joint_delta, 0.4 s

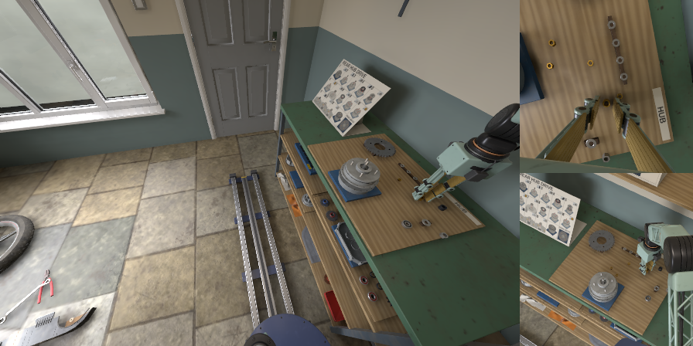R joints -14 40 100 0 40 -30, 796 185 43, 0 0 -100, 69 -72 0, 34. Torso joints 42. Camera 25 272 647, 38 52 -77, 81 -59 0

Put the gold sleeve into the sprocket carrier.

R500500500500501505477
